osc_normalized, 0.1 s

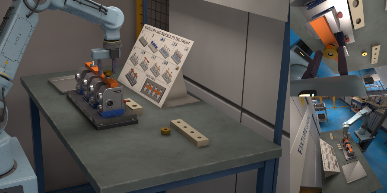R 563 245 186, 1 1 -100, 99 -14 1, 42. Base. Camera -62 -1403 707, 40 86 -33, 91 -42 0

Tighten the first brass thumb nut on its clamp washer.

[-0.007, 0.023, -0.003, 0.004, -0.008, 0.357, -0.16, 0.000, 0.000, 0.000]
